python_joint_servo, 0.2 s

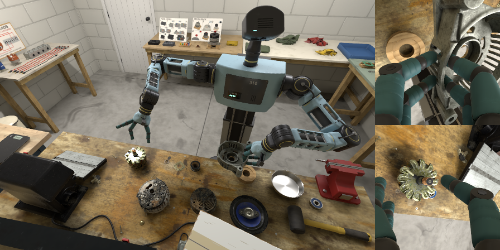R joints 94 100 -99 126 56 -64 90, 457 -462 208, 54 -25 -80, 40 -77 51, 67, tips 18 -71 129, 19 12 134, -19 93 114, -19 -70 129. L joints 49 52 -52 126 -95 86 -29, 373 97 180, -4 -41 -91, -5 -91 41, 0, tips 18 8 131, 19 -8 129, -19 -8 130, -19 8 131. Torso joints 825. Base. Camera 932 42 885, -66 -29 -69, -38 93 -3
right.servo_j([1.639, 1.752, -1.728, 2.191, 0.975, -1.119, 1.574])
right.gripper.move(0.067)
right.move_thumb(0.018, -0.071, 0.129)
right.move_index(0.019, 0.012, 0.134)
right.move_middle(-0.019, 0.093, 0.114)
right.move_ring(-0.019, -0.070, 0.129)
left.servo_j([0.853, 0.901, -0.904, 2.196, -1.664, 1.503, -0.499])
left.gripper.move(0.000)
left.move_thumb(0.018, 0.008, 0.131)
left.move_index(0.019, -0.008, 0.129)
left.move_middle(-0.019, -0.008, 0.130)
left.move_ring(-0.019, 0.008, 0.131)
torso.move(0.825)
base.move(0.000, 0.000, 0.000)

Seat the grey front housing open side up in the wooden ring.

right.servo_j([1.631, 1.708, -1.719, 2.126, 1.000, -1.201, 1.602])
right.gripper.move(0.068)
right.move_ring(-0.019, -0.070, 0.130)
left.servo_j([0.839, 0.929, -0.914, 2.254, -1.703, 1.500, -0.449])
left.move_thumb(0.019, -0.014, 0.118)
left.move_index(0.018, 0.020, 0.113)
left.move_middle(-0.020, 0.023, 0.110)
left.move_ring(-0.020, -0.028, 0.103)
